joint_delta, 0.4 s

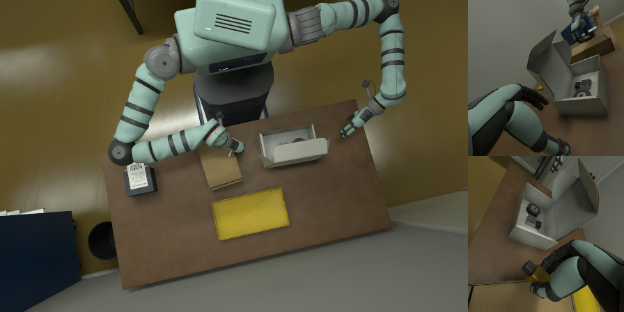R joints 75 57 -67 138 81 -82 67, 369 -62 841, -8 -11 -99, 57 81 -14, 19, tips 13 21 104, 18 53 105, 3 53 105. L joints -18 77 22 114 139 -63 -30, 382 367 856, 1 -31 -95, -67 71 -24, 66, tips 13 0 104, 18 -78 105, 3 -78 105. Torso joints 168. Base. Camera 556 -107 1975, -14 3 -99, 22 98 0

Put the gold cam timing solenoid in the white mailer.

R578329434480483374738486t502522493i499486495m500493497 L500500500500500500500499t500500500i500500500m500500500 B500500500
